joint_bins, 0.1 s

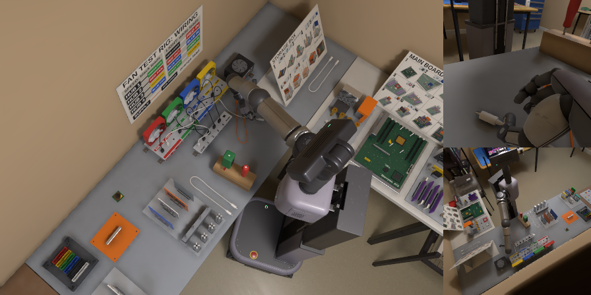R joints 86 35 -14 45 13 -100 -136, 291 -417 844, -67 -8 -74, -19 98 7, 8, tips 15 24 91, 15 54 92, 5 36 62, -9 34 56. Torso joints 825. Base. Camera 286 414 2443, 7 -36 -93, -95 -29 5

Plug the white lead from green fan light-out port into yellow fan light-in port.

123 129 130 128 128 132 126 27 128 128 128 128 128 128 128 128 128 128 128 128 128 128 128 128
